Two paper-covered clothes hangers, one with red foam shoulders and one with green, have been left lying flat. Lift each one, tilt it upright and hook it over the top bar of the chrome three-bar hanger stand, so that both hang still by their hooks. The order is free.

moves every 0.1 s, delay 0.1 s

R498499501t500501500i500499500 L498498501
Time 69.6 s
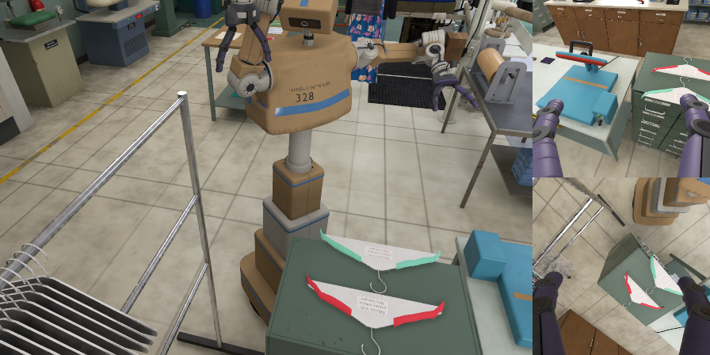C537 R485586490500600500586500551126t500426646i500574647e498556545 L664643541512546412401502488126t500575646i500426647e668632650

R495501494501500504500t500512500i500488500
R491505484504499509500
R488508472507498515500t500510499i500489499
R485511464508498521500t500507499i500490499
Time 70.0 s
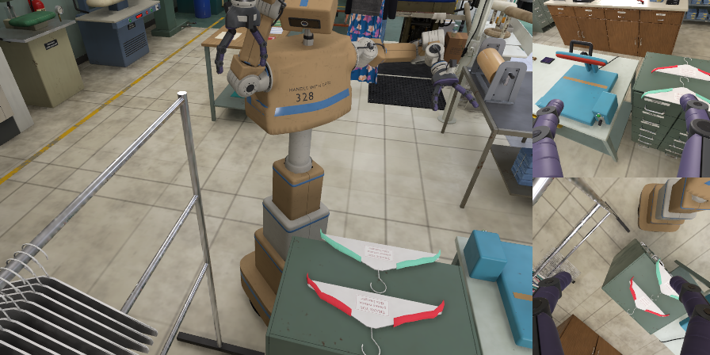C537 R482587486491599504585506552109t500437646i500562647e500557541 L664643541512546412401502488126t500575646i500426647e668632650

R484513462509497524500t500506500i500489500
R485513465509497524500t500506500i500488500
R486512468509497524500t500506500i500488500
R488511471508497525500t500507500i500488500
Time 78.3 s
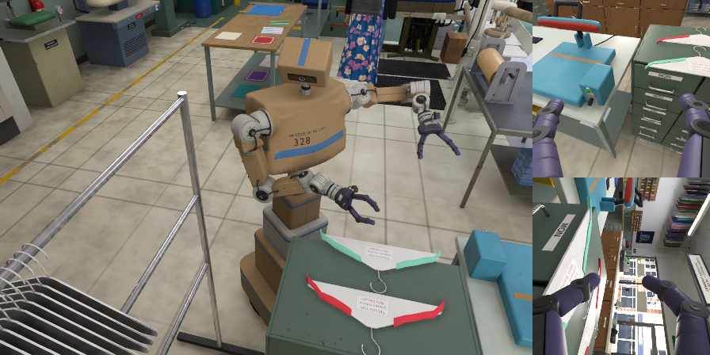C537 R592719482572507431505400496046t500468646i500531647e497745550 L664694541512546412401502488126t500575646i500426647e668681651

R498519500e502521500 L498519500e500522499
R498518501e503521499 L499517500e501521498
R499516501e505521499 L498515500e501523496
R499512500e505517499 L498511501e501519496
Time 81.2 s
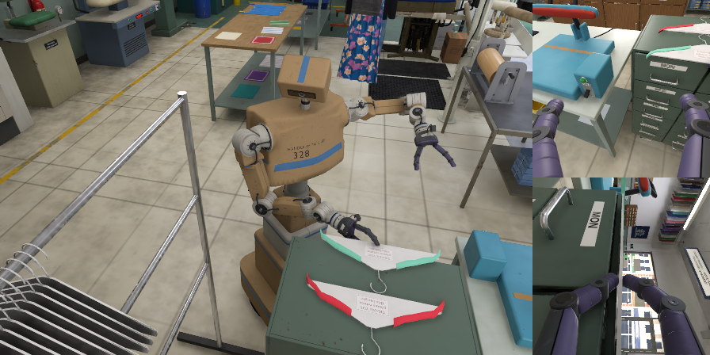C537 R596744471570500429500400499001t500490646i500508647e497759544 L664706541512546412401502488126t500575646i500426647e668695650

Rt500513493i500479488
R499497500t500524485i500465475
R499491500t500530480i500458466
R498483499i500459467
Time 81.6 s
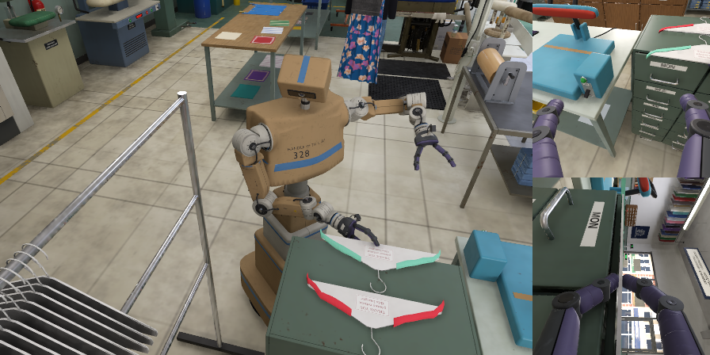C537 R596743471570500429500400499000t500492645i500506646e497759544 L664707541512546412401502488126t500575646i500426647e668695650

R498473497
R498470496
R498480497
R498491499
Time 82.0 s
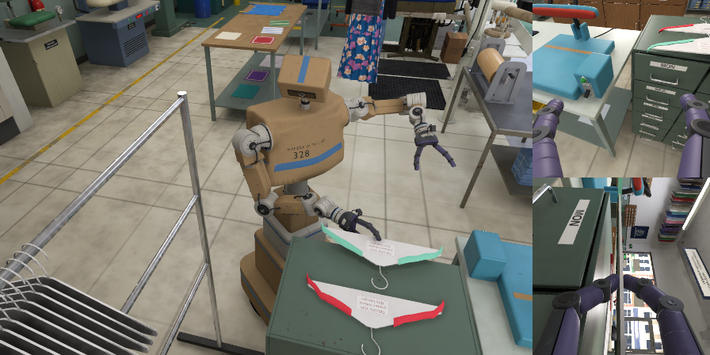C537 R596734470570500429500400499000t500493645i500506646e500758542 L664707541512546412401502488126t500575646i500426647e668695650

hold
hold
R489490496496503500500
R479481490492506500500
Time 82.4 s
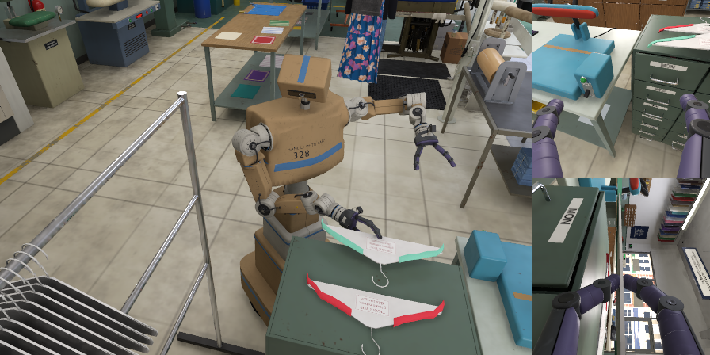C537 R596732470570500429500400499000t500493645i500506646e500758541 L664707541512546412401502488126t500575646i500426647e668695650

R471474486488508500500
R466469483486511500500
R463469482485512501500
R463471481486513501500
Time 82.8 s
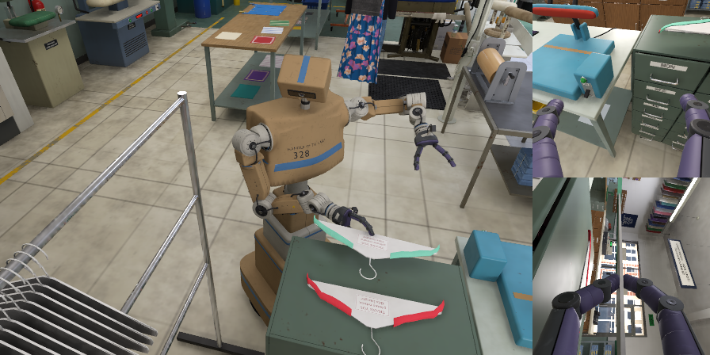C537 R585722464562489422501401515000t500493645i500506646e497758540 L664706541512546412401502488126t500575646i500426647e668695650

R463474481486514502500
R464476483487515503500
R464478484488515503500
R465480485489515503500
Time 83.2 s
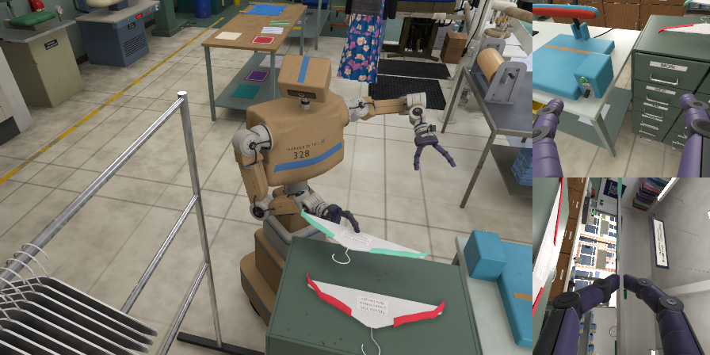C537 R569711456546475415510406533000t500493645i500506646e495758537 L664707541512546412401502488126t500575646i500426647e668695650

R465481485490516504500
R466482486491516504500
R467482487491517504500e502497490
R467483488492517505500
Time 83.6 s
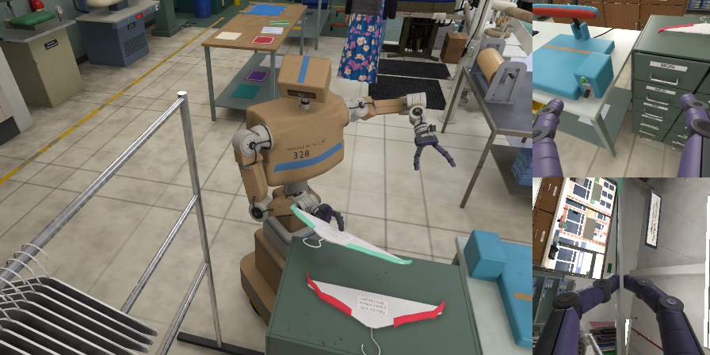C537 R555703449529464411524413543000t500493645i500506646e494758535 L664707541512546412401502488126t500575646i500426647e668695650

R467484489493517505500
R466484490494518505500
R468485492495518505500
R468485492495518505500
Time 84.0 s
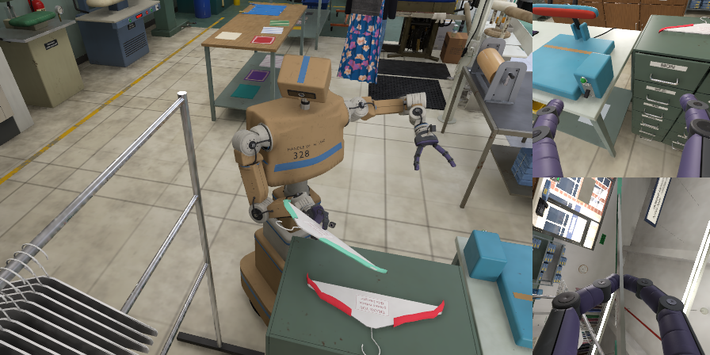C537 R541696444510456411541420544000t500493645i500506646e495757531 L664706541512546412401502488126t500575646i500426647e668695650

R469486493496518506500
R469487494497518506500
R469488495497518505500
R469488496498518505500
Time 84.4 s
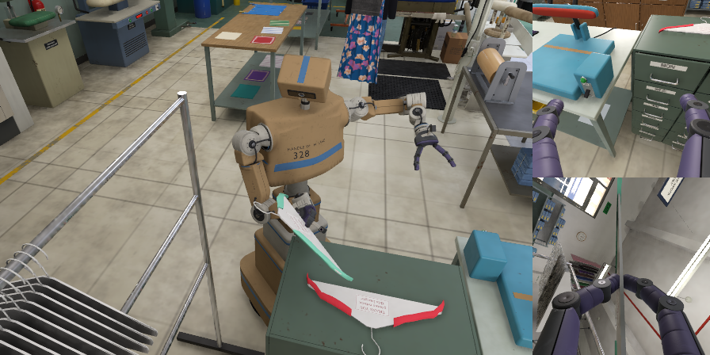C537 R527691441491451414559427535000t500493645i500506646e497755528 L664707541512546412401502488126t500575646i500426647e668695650

R470488498499518505500
R470489499500518505500
R469489499500519505500
R471490500501518505500
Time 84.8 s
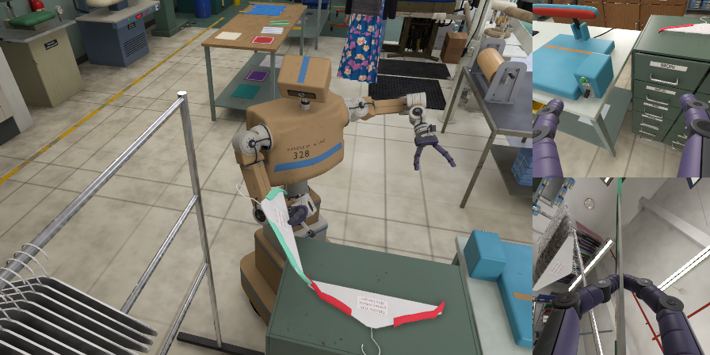C537 R514686440472447420572433519000t500493645i500506646e499753525 L664706541512546412401502488126t500575646i500426647e668695650

R472490501502518504500
R472490502502518504500
R471490503503519504500
R472491503503518504500
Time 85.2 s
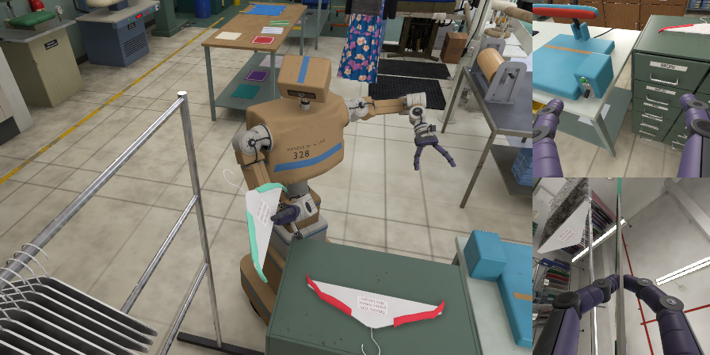C537 R502682440456446428579438497000t500493645i500506646e501750521 L664706541512546412401502488126t500575646i500426647e668695650

R473492504504518504500e510493495
R473493505504518504500e510493496
R474493506505518503500e509493495
R474493506505518503500e510492495
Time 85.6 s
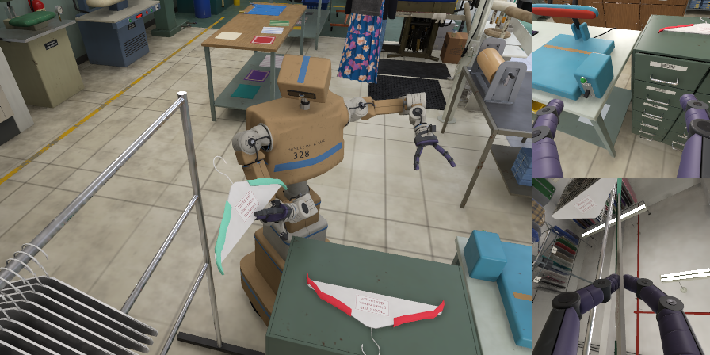C537 R490679442441447439579444473000t500493645i500506646e504747518 L664707541512546412401502488126t500575646i500426647e668695650

R475494507506518503500e509492495
R476494507506518503500e509492495
R476495508506517502500e510492495
R476496508507517502500e506492494
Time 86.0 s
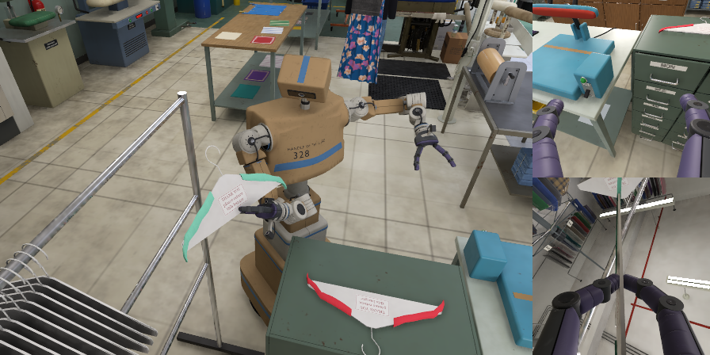C537 R480676444429448452571452448000t500493645i500506646e507744516 L664707541512546412401502488126t500575646i500426647e668695650

R477496509507518502500e504492492
R477497509507518502500e506492494
R478497508508517502500e505493494
R479498509508516502500e501493493
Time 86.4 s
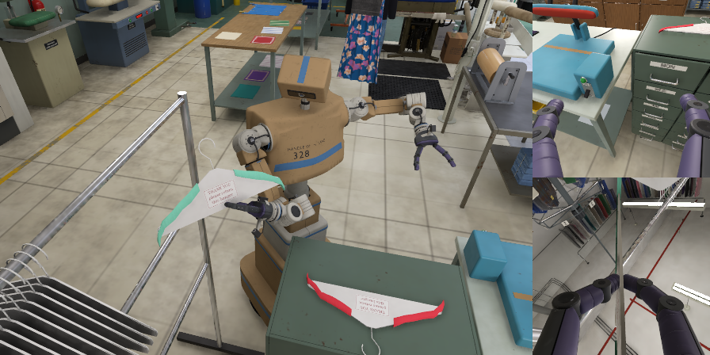C537 R470675448420450466556460427000t500493645i500506646e509741514 L664707541512546412401502488126t500575646i500426647e668695650

R479498510508517502500e503493494
R479499510508518502500e503493494
R480500509508517501500e500493492
R480499510508517501500e500493493
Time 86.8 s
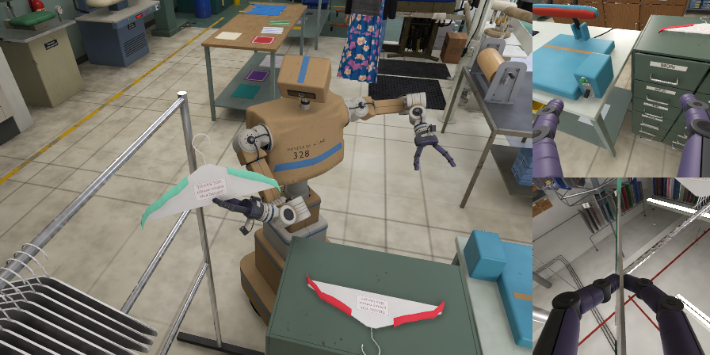C537 R462675452415450481537472411000t500493645i500506646e510739511 L664706541512546412401502488126t500575646i500426647e668695650

R481499511509517501500e502493494
R482500511509517501500e499494493
R482501511509517500500
R482501511509516500500
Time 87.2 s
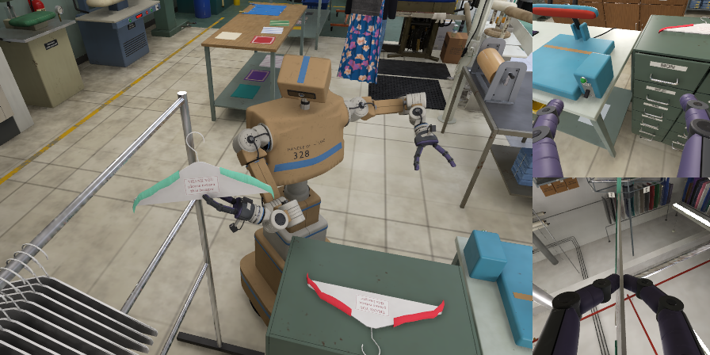C537 R455675457413450496514485402000t500493645i500506646e509737508 L664706541512546412401502488126t500575646i500426647e668695650

R482500511509517500500e497494493
R483500511508516500500e499494494
R486500509507514500500e498494494
R488500507506511500500
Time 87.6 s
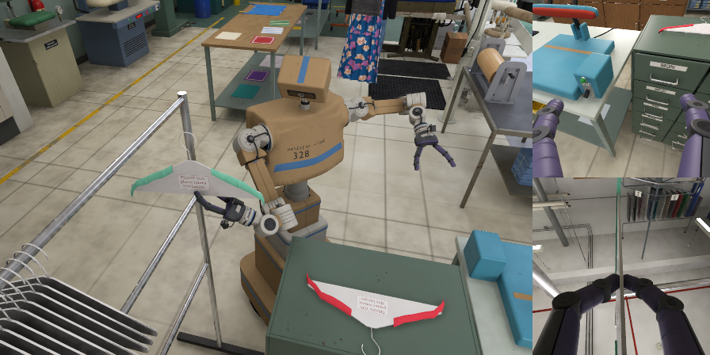C537 R448676461414449510490498401000t500493645i500506646e507735505 L664706541512546412401502488126t500575646i500426647e668695650

R493500504503506500500
hold
hold
hold
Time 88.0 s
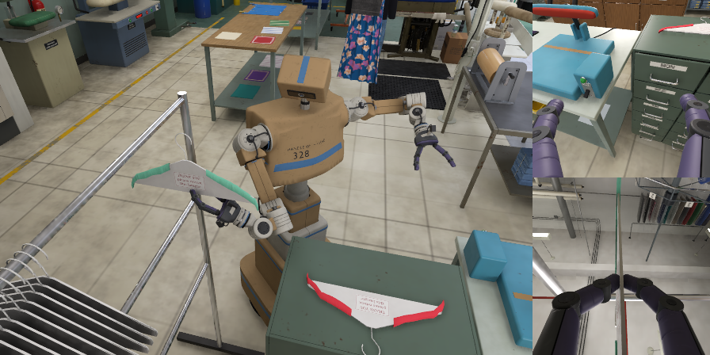C537 R445676463416449516479503402000t500493645i500506646e506734504 L664706541512546412401502488126t500575646i500426647e668695650

hold
R488499504
R477500506
R467502508501499499500
R462502510
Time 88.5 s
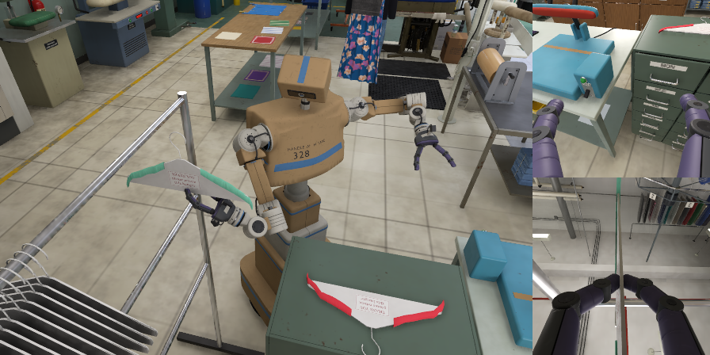C537 R439676465416449516480503402000t500493645i500506646e503736504 L664706541512546412401502488126t500575646i500426647e668695650

R460500511
R462497510
R467489508
R474482507
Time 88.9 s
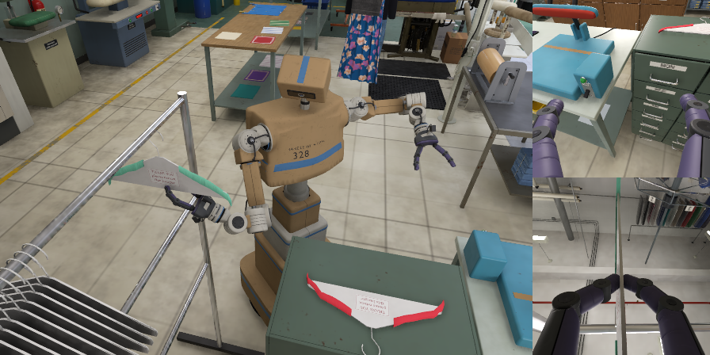C537 R423676469415449515480504402000t500493645i500506646e492741505 L664706541512546412401502488126t500575646i500426647e668695650

R482476505
R490471504t500527482i500458466
R497471502
R501472501
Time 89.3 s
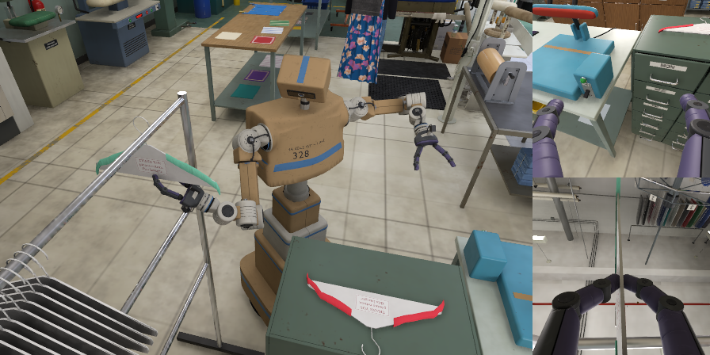C537 R417665470415449515480504402000t500493645i500506646e485738501 L664706541512546412401502488126t500575646i500426647e668695650

R507477499
R513482498
R516490497
R516496497
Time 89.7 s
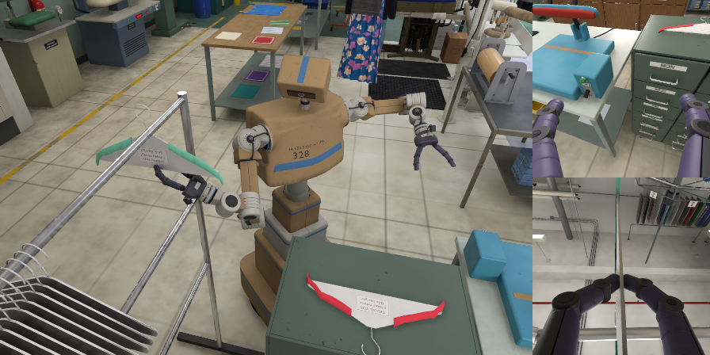C537 R421657469415449515480504402000t500493645i500506646e486732496 L664706541512546412401502488126t500575646i500426647e668695650

R514503497
R512508498
R509511498
R506513499
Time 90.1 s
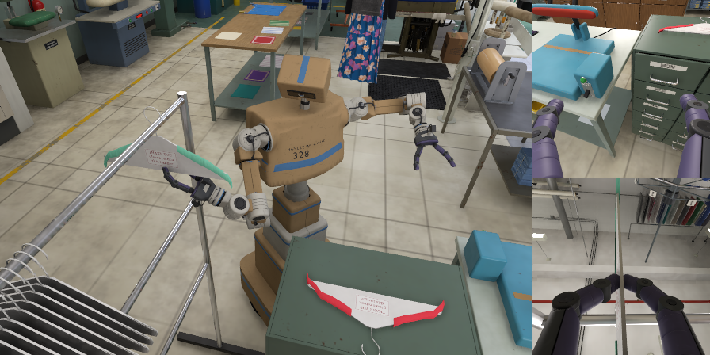C537 R427659468415449515481504402000t500493645i500506646e491732497 L664706541512546412401502488126t500575646i500426647e668695650

R504513500
R503513500
R501511500
R500508501
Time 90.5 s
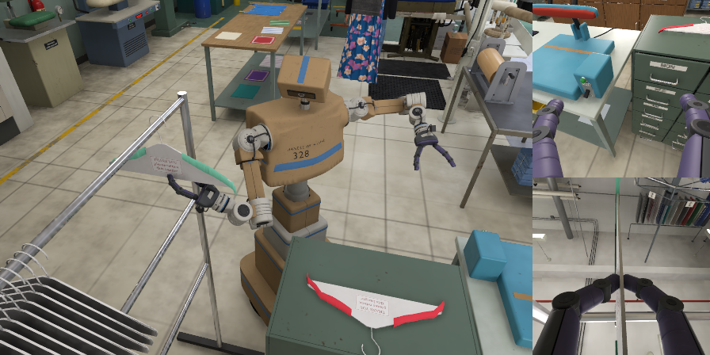C537 R429665467415449515481504402000t500493645i500506646e493735499 L664706541512546412401502488126t500575646i500426647e668695650

R499504501
hold
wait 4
R499500502
hold
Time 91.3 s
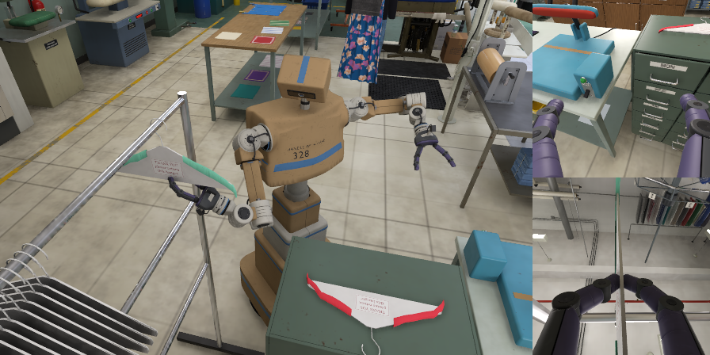C537 R429667467415449515480504402000t500493645i500506646e493736500 L664706541512546412401502488126t500575646i500426647e668695650

hold
hold
R500499500t500515492i500476486
R501499500t500499500i500499500
R501500500t500498500i500502500
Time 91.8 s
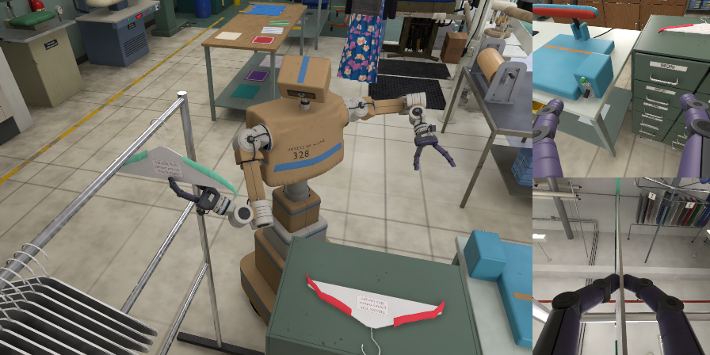C537 R430667467415449515480504402000t500492645i500506646e493736501 L664706541512546412401502488126t500575646i500426647e668695650

R501500501t500497500i500504500
R501500501t500490500i500512500
R502501501t500486500i500515499
R505506499t500491501i500511500
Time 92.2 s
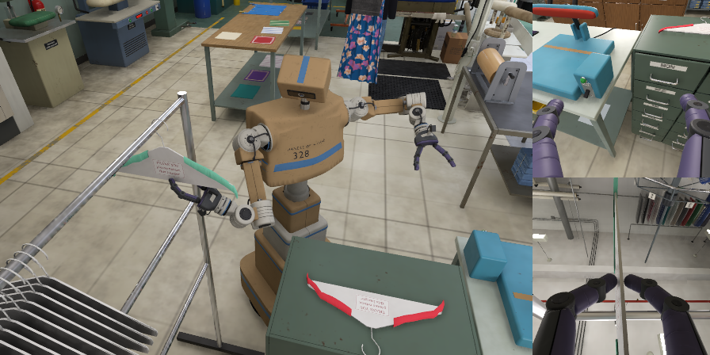C537 R431667467415449515480504402012t500485645i500514646e494736501 L664706541512546412401502488126t500575646i500426647e668695650

R509514498500499500500i500505500
R515523496498495498500
R519529495494489496500
R520529494489479493500
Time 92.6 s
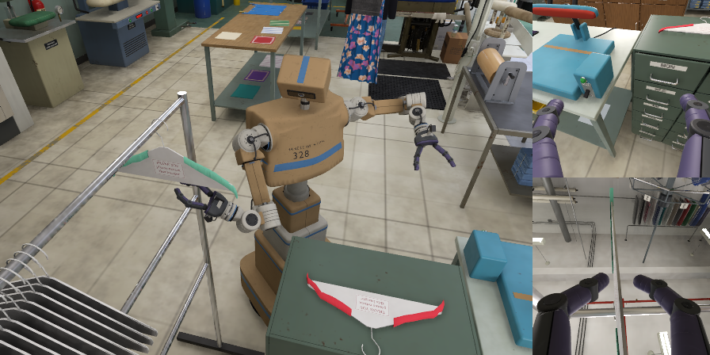C537 R436675465414451511486502401026t500478646i500521646e498738504 L664706541512546412401502488126t500575646i500426647e668695650

R518526494485470491500
R518523493483466489500
R518523492482466488500
R520522489482466487500
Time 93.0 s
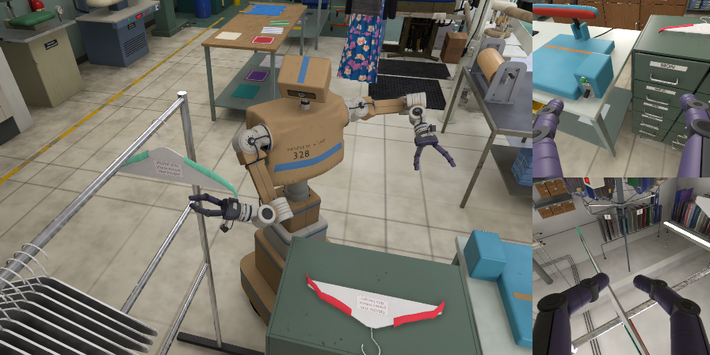C537 R444687461409462481528479406026t500478646i500521646e507745516 L664706541512546412401502488126t500575646i500426647e668695650

R520520488482467487500e501516531
R521518487482468486500e491516527
R522519486483467485500e479518523
R523518486484468483500e477516522
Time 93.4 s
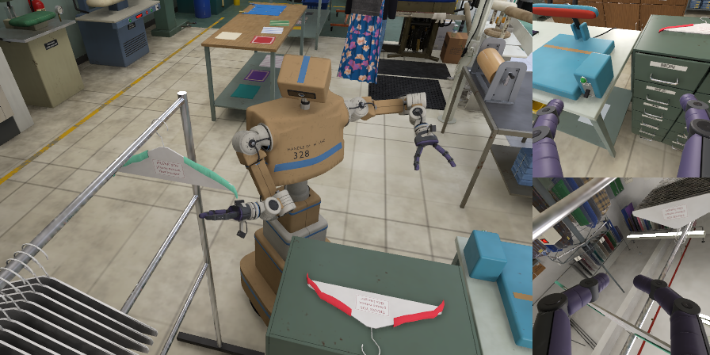C537 R454696455420470448559449438026t500478646i500521646e507752530 L664706541512546412401502488126t500575646i500426647e668695650

R525518486484467482500e479514523
R527516486486469481500e480512523
R530516486487468479500
R530514487488469478500
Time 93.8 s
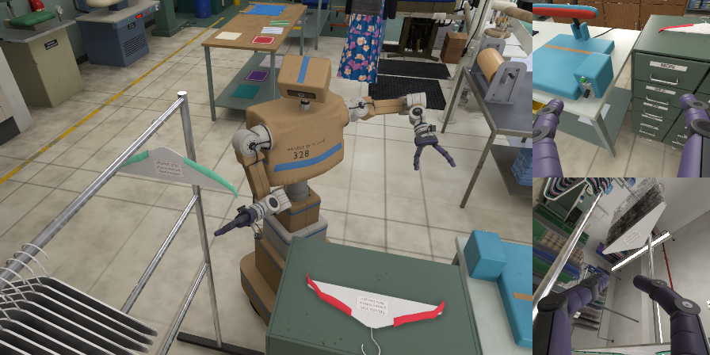C537 R467704448444475421560422482026t500478646i500521646e498758540 L664706541512546412401502488126t500575646i500426647e668695650

R531514488490469477500e472508517
R533513488492469477500e469506513
R536512487493468475500
R538510486496468474500
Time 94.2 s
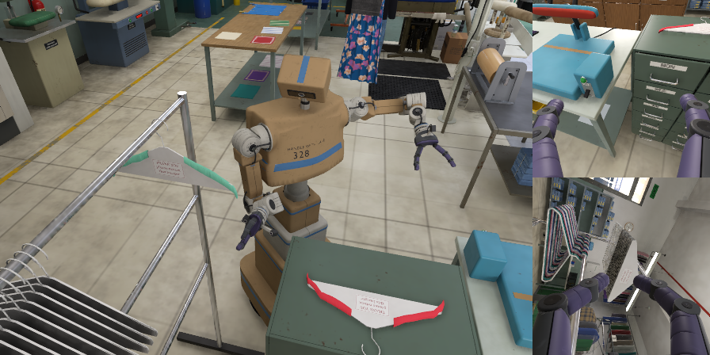C537 R483710442475477406530406516026t500478646i500521646e487761547 L664706541512546412401502488126t500575646i500426647e668695650

R539509486498468474500
R541507485500469474500
R543506484503469474500
R545505482506469474500
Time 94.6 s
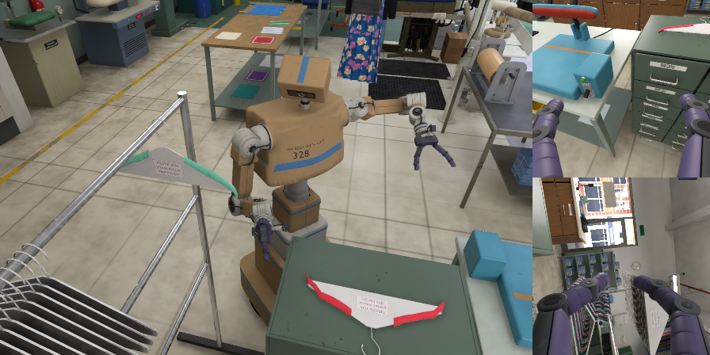C537 R501714436510478403483404520026t500478646i500521646e471761545 L664706541512546412401502488126t500575646i500426647e668695650

R545505480509470475500
R547505477512470476500
R549504473515470477500
R548504471519472481500
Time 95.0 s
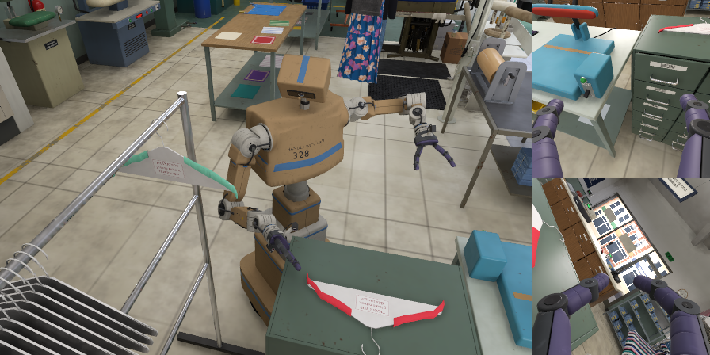C537 R523717427543482411446417491026t500478646i500521646e462756532 L664706541512546412401502488126t500575646i500426647e668695650

R547505470522473484500
R547506467526475488500
R546507466529478493500
R546508466532484498500
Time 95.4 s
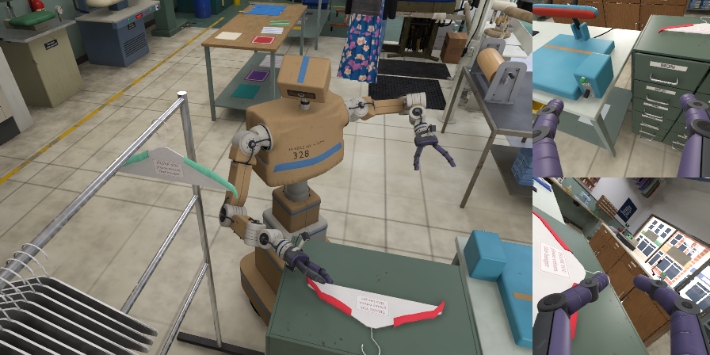C537 R545722414570497428441440445026t500478646i500521646e466747512 L664706541512546412401502488126t500575646i500426647e668695650

R545509469533491503500
R545509474532499508500
R543509480528505511500
R535506488522508511500
